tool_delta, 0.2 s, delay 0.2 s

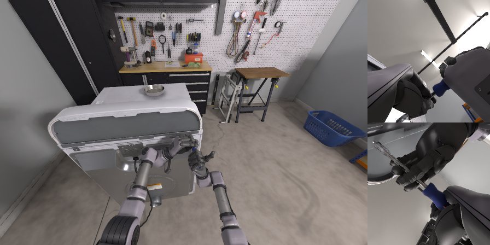R 87 422 322, 40 -92 5, -92 -40 0, 16, tips 7 8 124, 22 41 66, 5 39 65, -11 34 56, -27 35 53. L 60 479 395, 98 3 17, -3 100 -1, 0, tips 12 -44 123, 20 -47 124, 5 -49 124, -10 -44 120, -29 -53 109. Base. Head 0 40. Camera 1385, 0 65 76, 100 0 0

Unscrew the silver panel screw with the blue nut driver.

R497495508504480498503t500500500i500502495m500503495r499508506l499504505 L494498493500500501500t510461475i498523487m500510494r500502499l500502499 B500500500
